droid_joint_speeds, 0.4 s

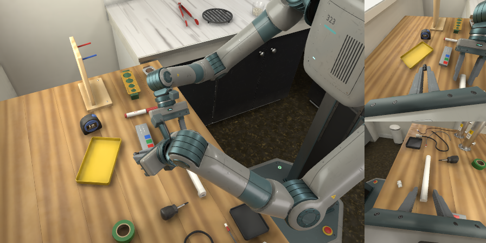R joints 30 24 -26 98 -107 90 -54, 579 -81 861, -2 69 -72, 100 2 -1, 50. L joints 44 7 -25 91 -131 87 -24, 725 -25 974, 32 -62 -72, -89 -46 1, 12. Torso joints 754. Camera 802 504 1662, -25 -65 -72, -93 37 0

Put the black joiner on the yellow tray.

[0.00, 0.00, 0.00, 0.00, 0.00, 0.00, 0.00, 0.61, 0.06, -0.07, -0.04, -0.12, -0.08, -0.05, 0.06, 1.00, 0.000]
